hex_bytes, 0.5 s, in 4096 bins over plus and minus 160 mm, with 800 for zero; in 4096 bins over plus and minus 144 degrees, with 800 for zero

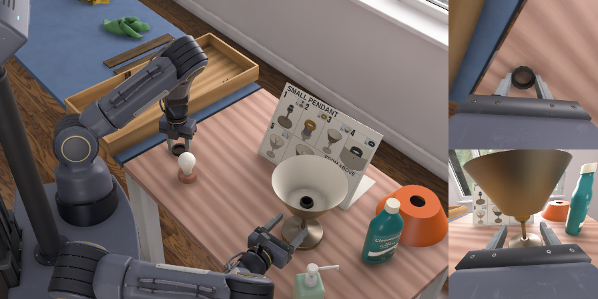R 175 1216 953, 64 3 77, 77 -1 -64, 70. L -150 1308 1343, 0 100 -1, 95 0 -32, 48. Base. Camera 1323, 0 70 71, 100 0 0

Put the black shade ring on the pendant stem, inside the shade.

7EF7F2A188008048045D173BA425127FC802932A5A800800800
